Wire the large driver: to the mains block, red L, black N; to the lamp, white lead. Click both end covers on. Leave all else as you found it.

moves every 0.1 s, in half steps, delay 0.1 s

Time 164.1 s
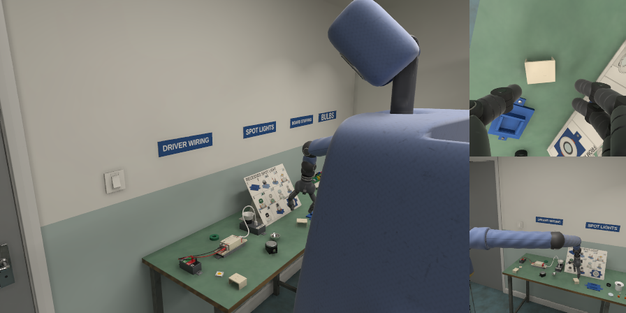C513 R595671665493599514404489527075t500450677i515548678m485548678e665549568

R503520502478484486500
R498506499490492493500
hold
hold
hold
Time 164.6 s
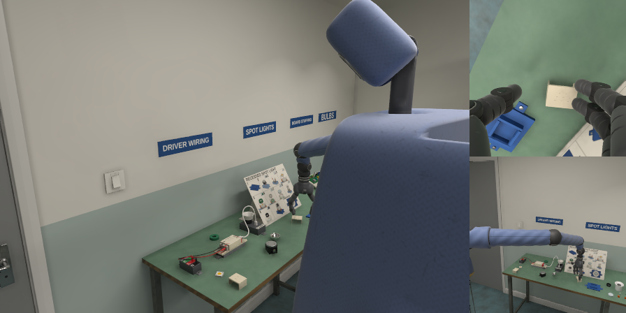C513 R597675666499600500402499518075t500450677i515548678m485548678e644551572

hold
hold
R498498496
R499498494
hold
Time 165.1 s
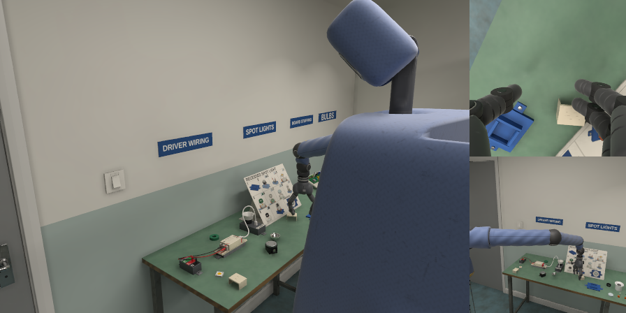C513 R596675666500600500402500518075t500450677i515548678m485548678e643552572

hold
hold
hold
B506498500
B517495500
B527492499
